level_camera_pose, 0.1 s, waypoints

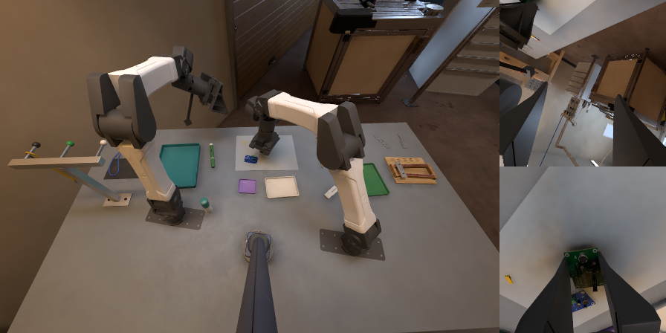R 79 605 493, -3 100 -3, 85 1 -52, 34. L -111 480 578, 78 58 23, -44 25 86, 75. Camera 631, 0 84 54, 100 0 0
R520651373497600497585501448034 L472620394578558523456525586075

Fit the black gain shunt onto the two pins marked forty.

R520654373497600497585501448024
